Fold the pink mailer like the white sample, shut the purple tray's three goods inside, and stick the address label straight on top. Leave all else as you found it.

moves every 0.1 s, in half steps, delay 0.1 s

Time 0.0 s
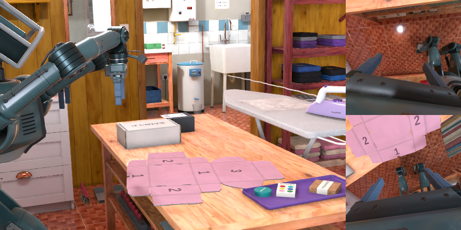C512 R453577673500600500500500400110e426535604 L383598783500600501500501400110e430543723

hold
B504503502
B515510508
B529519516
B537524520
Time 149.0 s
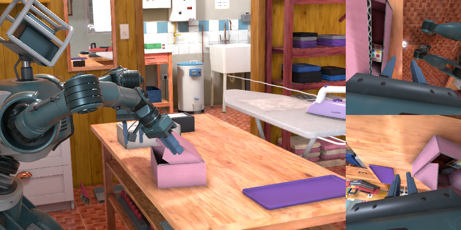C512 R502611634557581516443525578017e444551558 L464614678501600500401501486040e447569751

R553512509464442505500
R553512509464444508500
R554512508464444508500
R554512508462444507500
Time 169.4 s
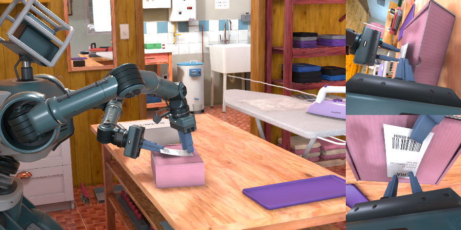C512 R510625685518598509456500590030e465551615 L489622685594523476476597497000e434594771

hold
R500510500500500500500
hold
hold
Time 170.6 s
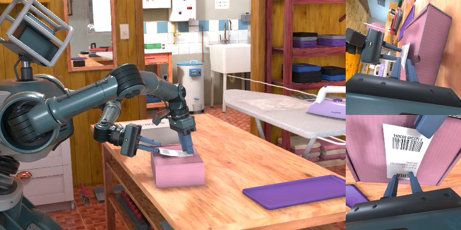C512 R510625685519598509456500590030e466552616 L485621685594522476476597497013e433594772

L481486536506508509500e466458547
L488476560509512514500e434436576
L491470580514516518500e402422589
R500508500e501502498 L492470588516520522500e377418586
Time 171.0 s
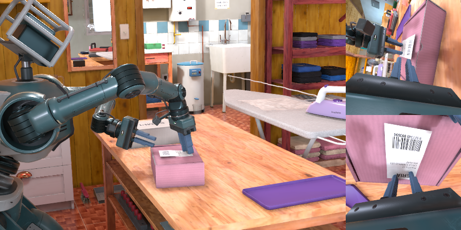C512 R510625685519598509456500590030e466552616 L481617694591530471469595503013e426587781

R500496500e499494502 L491468590517520525500
R498484499 L491468586515520523500
R490474497 L492470578515518521500
R477474498 L494472572511516518500
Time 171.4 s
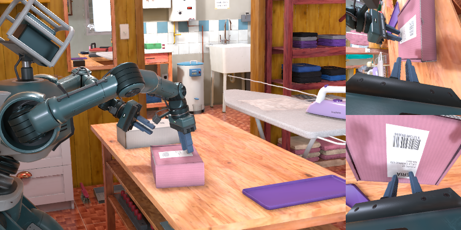C512 R509624685519598509456500590030e465551616 L479611711581547465457589517013e399572796

R467482498 L494476562510514517500
R461502496 L495486536507510510500
R461520496 L497496510
R477532498 L500502500
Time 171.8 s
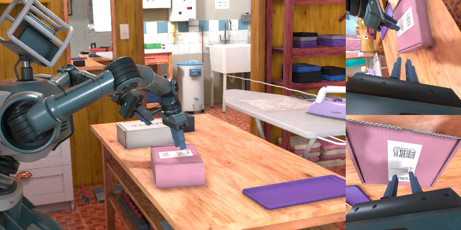C512 R503621685519598509456500590030e464547613 L478606724572557461450582527013e385569798

R493528500
R498506499
R496482499
R481474499
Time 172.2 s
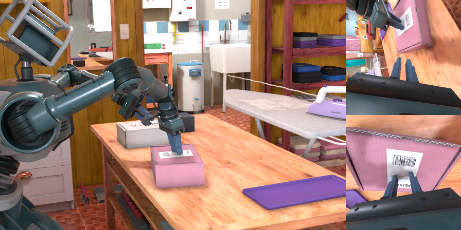C512 R500625684519598509456500590030e464547612 L478606724572557461450582528013e385569798

R462482497
R455498497
R459514495
R477526498
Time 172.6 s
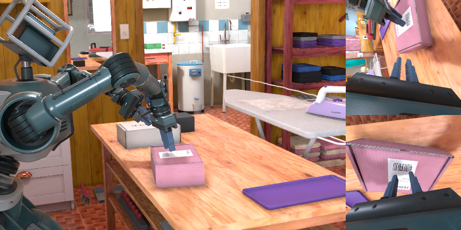C512 R493622683519598509456500590030e462543610 L478606724572557461450582528013e385569798

R493526500
R498504499
R500478500
R500480500
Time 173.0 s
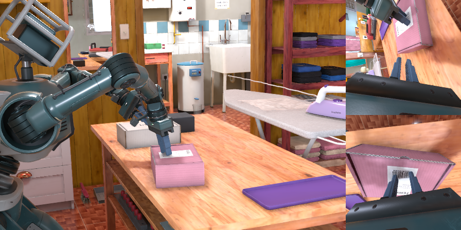C512 R491625683519598509456500590030e462544610 L478606724572557461450582528013e385569798

R500492500
hold
hold
R495480464500500500540e488480466 L500500500500500500540
R487462426 L500500500500500500540
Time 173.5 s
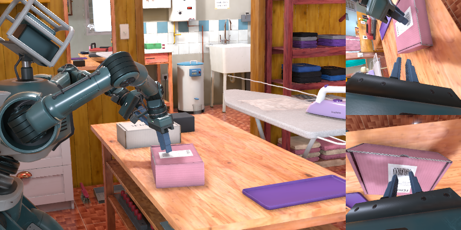C512 R491623683519598509456500590030e462543610 L478606724572557461450582528013e385569798

R483450408 L498498499500500500540
R482454410 L500500500500500500540
R482454410 L502500501500500500538
R483452408
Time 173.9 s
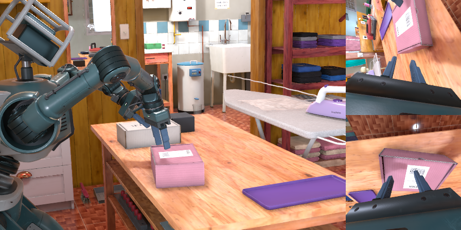C512 R488614666519598509456500590060e456537592 L478606724572557461450582528041e385569798

R483452408
R483456415e452498420
R489474447499500502500e467498453
R497490480
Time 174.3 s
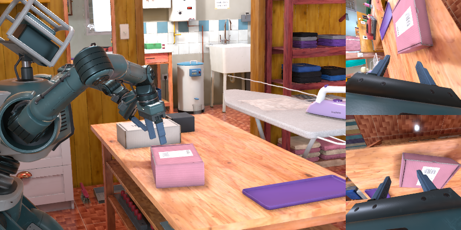C512 R485605649519598510456500590070e447536573 L478606724572557460450582528070e385569798

hold
L500500500
hold
hold
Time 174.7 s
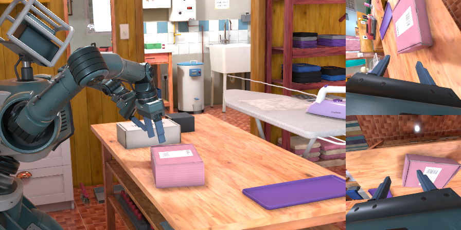C512 R484603645519598509456500590070e445536571 L478606724572557461450582528070e385569798

hold
hold
hold
hold
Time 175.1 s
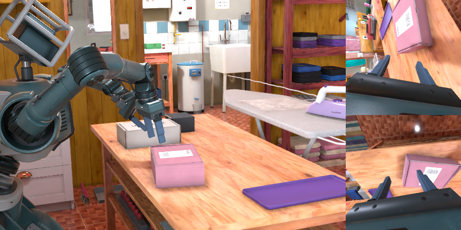C512 R484603645519598509456500590070e445536571 L478606724572557461450582528070e385569798

hold
hold
hold
hold
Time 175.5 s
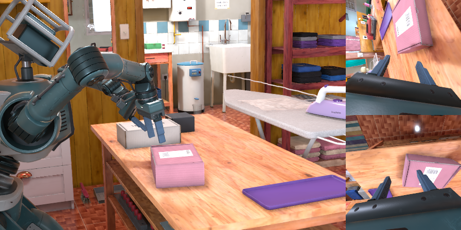C512 R484603645519598509456500590070e445536571 L478606724572557461450582528070e385569798

done
